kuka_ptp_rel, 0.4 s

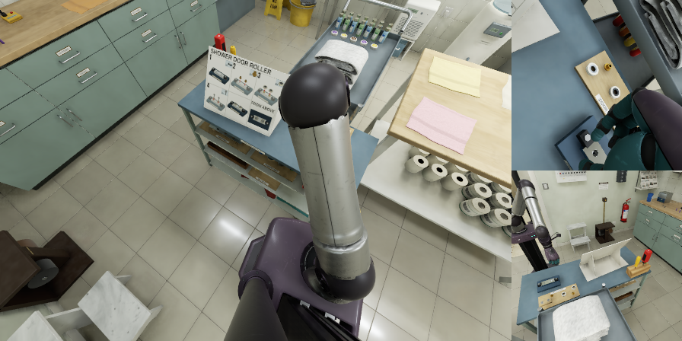R joints -47 45 -41 93 38 31 -21, 573 158 943, -23 -15 -96, 95 17 -25, 12, tips 15 28 124, 15 66 125, 6 43 74, -10 40 66, -21 39 60. Torso joints 716. Base. Camera -1 179 1581, 41 17 -90, 39 -92 0

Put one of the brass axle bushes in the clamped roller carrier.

PTP_REL {A1 9.06, A2 2.59, A3 10.05, A4 1.47, A5 20.84, A6 -19.46, A7 6.06}
GRIP(12.1)
SET_torso({t1 -0.8})
